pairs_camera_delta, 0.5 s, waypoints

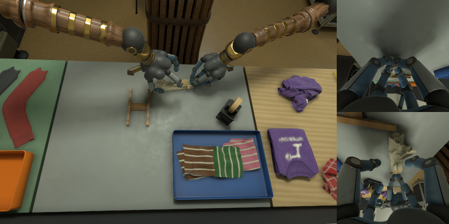R 2 -149 820, 42 29 86, 54 -84 2, 96, tips 0 -58 179, 58 0 179, 0 57 179, -57 0 179. L 134 -156 905, -59 42 69, 71 68 20, 4, tips 0 12 179, 14 -1 180, -1 -11 181, -13 -1 180. Base. Camera 800, 7 -37 -93

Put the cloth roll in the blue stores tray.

R: position x=+0 y=+0 z=+0 grip=+1 thumb thumb_x=+0 thumb_y=+0 thumb_z=+0 index index_x=+0 index_y=+0 index_z=+0 middle middle_x=+0 middle_y=-1 middle_z=+0 ring ring_x=+1 ring_y=+0 ring_z=+0 | L: position x=+14 y=+9 z=-5 rotation rx=-0.5 ry=+1.5 rz=+3.1 grip=-4 thumb thumb_x=+0 thumb_y=-25 thumb_z=-16 index index_x=-37 index_y=+1 index_z=-28 middle middle_x=+1 middle_y=+38 middle_z=-30 ring ring_x=+39 ring_y=+1 ring_z=-29 | base forward=+0 left=+0 turn_left=+0.0
